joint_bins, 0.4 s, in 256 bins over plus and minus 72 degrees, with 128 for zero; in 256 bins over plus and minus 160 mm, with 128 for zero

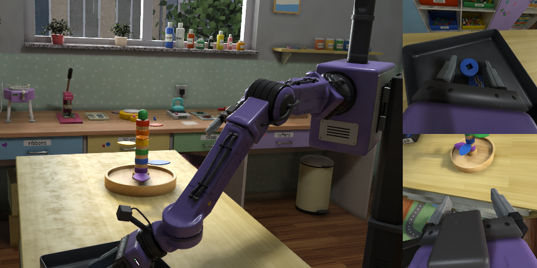R joints 80 48 85 116 -94 -30 7, 489 13 139, 29 77 -57, 93 -36 0, 94. L joints 130 77 -34 55 96 -41 68, 337 861 28, 71 41 -57, 50 -86 1, 60. Torso joints 787. Camera -253 1569 543, 45 -86 -23, -88 -47 6

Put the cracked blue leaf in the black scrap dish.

128 128 128 128 128 128 128 255 147 110 96 146 146 119 129 254 128
